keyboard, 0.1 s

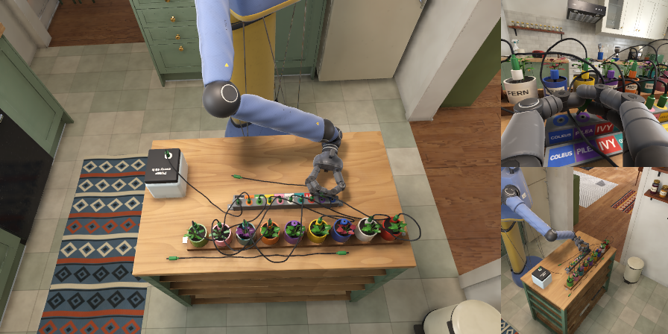R 217 1107 515, -23 3 -97, -97 0 24, 0, tips 0 -10 158, 15 -3 157, -15 14 161. Base. Camera 2071, -4 87 50, 100 4 0

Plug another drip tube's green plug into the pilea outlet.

-
